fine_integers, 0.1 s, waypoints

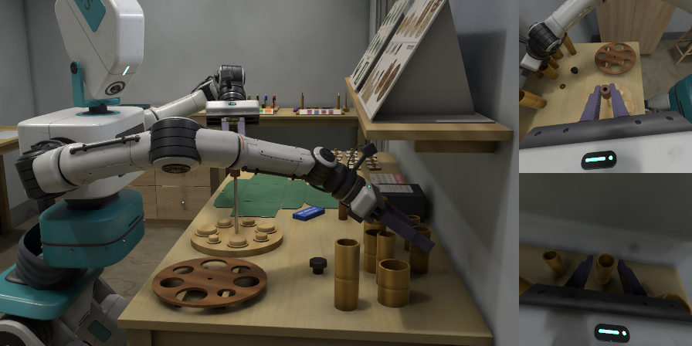R 795 -170 69, 82 0 -58, 0 -100 0, 60. L 392 -13 192, 12 -70 -70, -98 -17 0, 22. Base. Camera 579 -1248 458, -10 97 -23, 99 10 -2
79451,-16972,6944,27878,-45,14464,5959,39241,-1272,19195,19264,-16170,8018,2159,0,0,0

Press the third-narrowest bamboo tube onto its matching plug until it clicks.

79658,-16899,6838,27849,-75,14408,2659,39241,-1273,18494,19303,-16099,8113,1075,-65,3,-2
